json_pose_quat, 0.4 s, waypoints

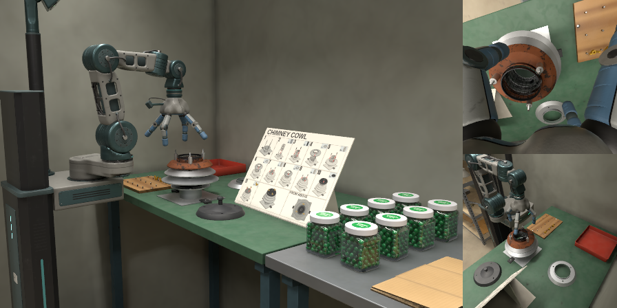R 343 -153 220, 0 0 -100, 88 47 0, 124, tips 0 -71 158, 124 0 138, 0 72 158, -124 0 138. Base. Camera -610 -1707 437, 61 78 -15, 78 -62 -1
{"arm": {"position": [0.343, -0.153, 0.220], "rotation": [0.001, -0.515, -0.857, -0.001], "gripper": 0.124, "thumb": [0.000, -0.071, 0.158], "index": [0.124, 0.000, 0.138], "middle": [0.000, 0.072, 0.158], "ring": [-0.124, 0.000, 0.138]}, "base": [0.000, 0.000, 0.000]}

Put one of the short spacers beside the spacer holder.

{"arm": {"position": [0.343, -0.154, 0.210], "gripper": 0.091, "thumb": [0.000, -0.053, 0.158], "middle": [0.000, 0.055, 0.158], "ring": [-0.123, 0.000, 0.138]}}
